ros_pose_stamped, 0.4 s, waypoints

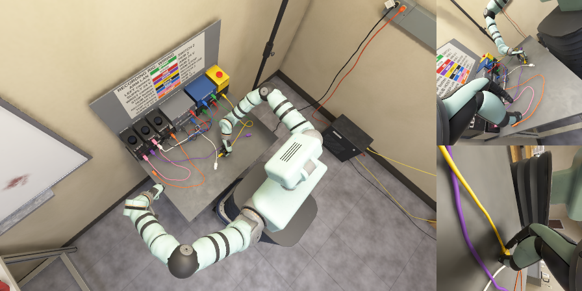R 369 -29 12, 13 56 -82, -97 23 0, 2, tips 13 28 104, 14 49 105, 5 36 59. L 414 369 238, 0 0 -100, -26 97 0, 12, tips 13 -22 104, 13 -57 105, 5 -36 62. Base. Camera 161 348 1304, 19 -29 -94, -74 -67 6
right_pose: {position: {x: 0.3688, y: -0.0286, z: 0.0122}, orientation: {x: -0.590, y: 0.749, z: 0.187, w: 0.234}}
right_gripper: {position: 0.0024}
right_thumb: {thumb_x: 0.0126, thumb_y: 0.0278, thumb_z: 0.1039}
right_index: {index_x: 0.0137, index_y: 0.0492, index_z: 0.1053}
right_middle: {middle_x: 0.0051, middle_y: 0.0365, middle_z: 0.0590}
left_pose: {position: {x: 0.4141, y: 0.3689, z: 0.2380}, orientation: {x: -0.130, y: 0.992, z: 0.001, w: 0.001}}
left_gripper: {position: 0.0122}
left_thumb: {thumb_x: 0.0130, thumb_y: -0.0220, thumb_z: 0.1043}
left_index: {index_x: 0.0128, index_y: -0.0573, index_z: 0.1055}
left_middle: {middle_x: 0.0050, middle_y: -0.0363, middle_z: 0.0623}
base: {forward: 0.0000, left: 0.0000, turn_left: 0.000}

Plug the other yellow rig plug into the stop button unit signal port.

right_pose: {position: {x: 0.3728, y: -0.0446, z: 0.0532}, orientation: {x: -0.556, y: 0.775, z: 0.176, w: 0.244}}
right_gripper: {position: 0.0000}
right_thumb: {thumb_x: 0.0138, thumb_y: 0.0348, thumb_z: 0.1019}
right_index: {index_x: 0.0144, index_y: 0.0428, index_z: 0.1031}
right_middle: {middle_x: 0.0051, middle_y: 0.0365, middle_z: 0.0560}
left_pose: {position: {x: 0.4138, y: 0.3690, z: 0.2381}, orientation: {x: -0.130, y: 0.992, z: 0.001, w: 0.001}}
left_gripper: {position: 0.0121}
left_thumb: {thumb_x: 0.0129, thumb_y: -0.0221, thumb_z: 0.1043}
left_index: {index_x: 0.0125, index_y: -0.0572, index_z: 0.1054}
left_middle: {middle_x: 0.0049, middle_y: -0.0364, middle_z: 0.0625}
base: {forward: 0.0002, left: -0.0001, turn_left: 0.000}
